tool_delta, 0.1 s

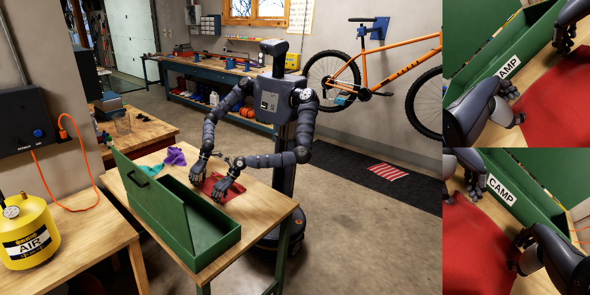R -144 899 1278, -1 100 -6, -58 -5 -82, 38, tips 15 21 124, 21 73 126, 4 74 126, -13 74 122, -28 76 109. L -28 899 1139, -6 100 1, 86 5 51, 38, tips 15 -20 124, 21 -73 125, 4 -73 126, -13 -74 122, -28 -76 109. Base. Camera 926, -1 46 89, 100 2 0

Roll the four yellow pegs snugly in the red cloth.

R499501505500500500499t500500500i500500500m500499499r500500500l500501500 L499500506500500500499t500499500i500500500m500500500r500500500l500500500 B500500500
